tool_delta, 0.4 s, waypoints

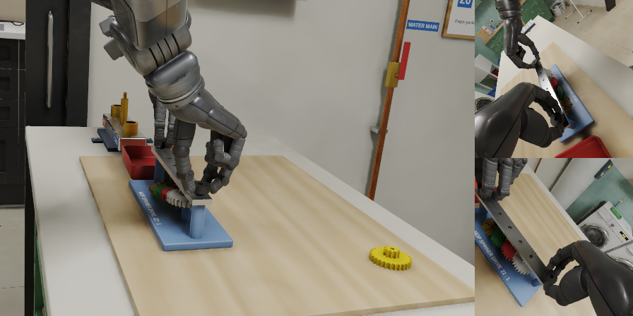R -23 255 748, 0 100 -1, 74 0 67, 18, tips 16 30 124, 24 63 125, 6 63 125, -9 40 60, -21 40 54. L -101 254 959, 0 100 1, -31 -1 95, 18, tips 15 -30 124, 24 -62 125, 7 -64 125, -10 -40 60, -21 -40 54. Base. Camera 355, 3 28 96, 99 -10 0

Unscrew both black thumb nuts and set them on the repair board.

R500500500500500438485t501518494i498491497m500489495r500501497l500500498 L500500500500500438485t501486496i498506498m499509497r500499497l500499498 B500500500
